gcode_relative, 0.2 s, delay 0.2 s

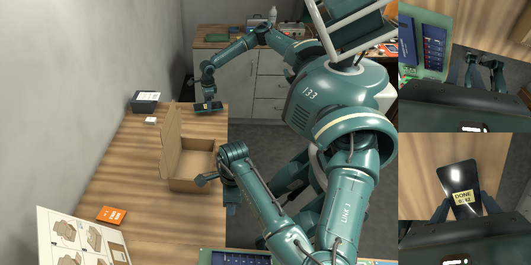R 436 -414 42, 0 0 -100, 22 -98 0, 72. L 327 251 147, -1 1 -100, 1 -100 -1, 25. Base. Camera 357 690 798, 9 -76 -65, -100 -9 -4

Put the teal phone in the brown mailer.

T1 G91 G1 X-1.7 Y12.4 Z37.4 A0.0 B0.0 C1.7 S62.9
